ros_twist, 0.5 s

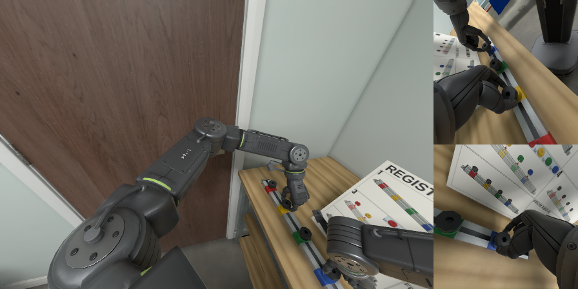R 420 -64 57, -12 15 -98, 64 -74 -19, 16, tips 10 20 104, 14 58 105, 6 38 53, -8 35 47, -18 35 43. L 526 106 57, 10 16 -98, 49 85 18, 15, tips 15 -20 104, 12 -59 105, 5 -37 53, -8 -36 47, -18 -35 43. Base. Camera 116 63 547, 57 59 -57, 71 -70 0

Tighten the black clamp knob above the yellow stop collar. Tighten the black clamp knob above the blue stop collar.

right_twist: {linear: {x: 0.000, y: 0.000, z: 0.000}, angular: {x: -0.01, y: 0.00, z: -0.07}}
right_gripper: {position: 0.022}
right_thumb: {thumb_x: -0.015, thumb_y: -0.043, thumb_z: 0.006}
right_index: {index_x: 0.001, index_y: 0.041, index_z: 0.009}
right_middle: {middle_x: 0.000, middle_y: 0.000, middle_z: 0.000}
right_ring: {ring_x: 0.000, ring_y: 0.000, ring_z: 0.000}
right_little: {little_x: 0.000, little_y: 0.000, little_z: 0.000}
left_twist: {linear: {x: -0.001, y: 0.000, z: 0.001}, angular: {x: 0.00, y: 0.00, z: -0.06}}
left_gripper: {position: 0.021}
left_thumb: {thumb_x: -0.005, thumb_y: 0.044, thumb_z: 0.011}
left_index: {index_x: -0.004, index_y: -0.042, index_z: 0.010}
left_middle: {middle_x: 0.000, middle_y: 0.000, middle_z: 0.000}
left_ring: {ring_x: 0.000, ring_y: 0.000, ring_z: 0.000}
left_little: {little_x: 0.000, little_y: 0.000, little_z: 0.000}
cmd_vel: {linear: {x: 0.000, y: 0.000}, angular: {z: 0.002}}
